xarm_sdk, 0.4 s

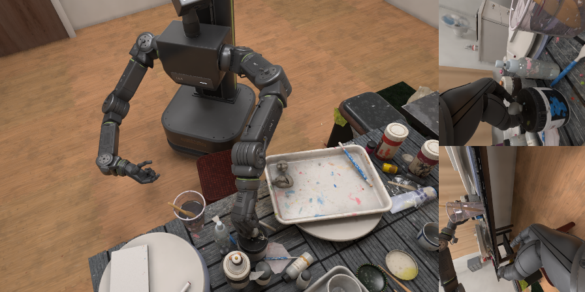R 567 30 -16, -39 79 47, 39 61 -69, 28, tips 13 12 105, 12 67 105, 5 37 62, -9 34 55, -18 33 50. L 724 447 107, 24 52 -82, -94 34 -6, 13, tips 13 -22 105, 13 -57 105, 6 -38 53, -9 -35 47, -18 -35 43. Camera 1023 529 859, -56 -27 -78, -35 93 -8
right.set_servo_cartesian([566.9, 29.9, -15.6, -55.8, -33.1, 6.2])
right.set_gripper_position(291)
right.move_thumb(12.5, 11.8, 104.9)
right.move_index(12.2, 67.2, 105.4)
right.move_middle(5.1, 36.8, 62.2)
right.move_ring(-8.7, 33.7, 55.1)
right.move_little(-18.2, 32.5, 50.1)
left.set_servo_cartesian([723.5, 447.5, 107.1, -176.0, 35.1, -107.8])
left.set_gripper_position(132)
left.move_thumb(12.9, -22.2, 104.7)
left.move_index(12.8, -57.2, 105.4)
left.move_middle(5.6, -37.5, 53.2)
left.move_ring(-8.8, -35.2, 47.5)
left.move_little(-18.3, -35.0, 43.1)

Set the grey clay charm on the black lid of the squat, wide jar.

right.set_servo_cartesian([566.8, 29.7, -15.6, -55.7, -33.1, 6.2])
right.set_gripper_position(292)
right.move_thumb(12.6, 11.6, 104.9)
right.move_index(12.2, 67.6, 105.4)
right.move_middle(5.2, 36.7, 61.6)
right.move_ring(-8.8, 33.7, 54.2)
right.move_little(-18.0, 32.5, 50.2)
left.set_servo_cartesian([722.3, 440.6, 97.2, -176.6, 34.7, -108.2])
left.set_gripper_position(0)
left.move_thumb(12.8, -31.8, 102.7)
left.move_index(13.9, -48.4, 103.4)
left.move_middle(5.6, -37.1, 53.4)
left.move_ring(-8.5, -34.9, 47.6)
left.move_little(-17.9, -35.0, 43.0)
